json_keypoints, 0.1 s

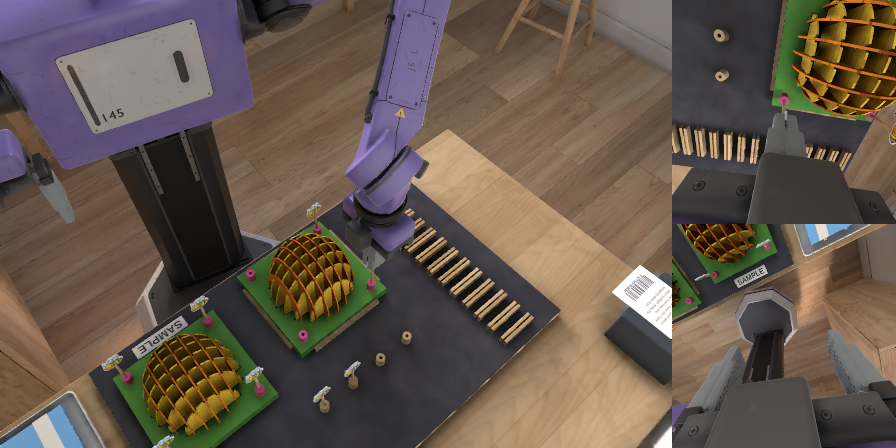R 340 -199 302, 0 0 -100, 0 -100 0, 94. L 481 214 128, 0 -1 -100, -97 -23 0, 1. Base. Camera 847 -24 847, -51 24 -82, 44 90 -1
{"right": {"points": [339.5, -199.4, 421.8, 339.7, -142.3, 301.8, 339.5, -256.3, 301.8]}, "left": {"points": [481.2, 214.8, 247.6, 471.0, 211.3, 127.6, 491.4, 216.1, 127.6]}, "base": [0.0, 0.0, 0.000]}

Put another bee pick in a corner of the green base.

{"right": {"points": [339.6, -199.4, 421.7, 339.8, -142.4, 301.8, 339.6, -256.4, 301.7]}, "left": {"points": [481.3, 214.7, 240.1, 471.6, 211.4, 120.2, 491.1, 215.9, 120.1]}, "base": [-0.1, 0.0, 0.000]}
